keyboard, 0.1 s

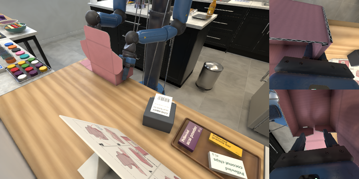R -222 408 762, 0 100 0, -58 0 -81, 62. L -63 459 605, -24 88 -42, 76 -10 -64, 16. Base. Camera 1293, 1 68 74, 100 -2 0

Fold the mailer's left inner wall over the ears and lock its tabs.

L> f5 x3
